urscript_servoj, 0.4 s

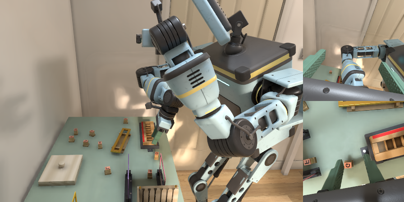R joints 100 12 -89 112 -121 102 115, 426 -7 92, 33 -11 -94, -32 -95 0, 42. L joints 105 24 -30 85 -54 83 -29, 464 59 530, -25 -94 -22, -97 25 2, 110. Torso joints 437. Base. Camera 737 743 651, -32 -85 -42, -94 34 4
servoj([1.7442, 0.2141, -1.5504, 1.9486, -2.1092, 1.7798, 2.0054]) # right
rq_move(159) # right
servoj([1.8282, 0.4109, -0.5244, 1.4822, -0.9382, 1.4515, -0.5038]) # left
rq_move(0) # left
set_torso([0.437])
set_base([0.000, 0.000, 0.0000])

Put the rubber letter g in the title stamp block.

servoj([1.7214, 0.1217, -1.6166, 1.8291, -2.0984, 1.7383, 2.1750]) # right
servoj([1.8258, 0.4117, -0.5243, 1.4836, -0.9383, 1.4505, -0.5042]) # left
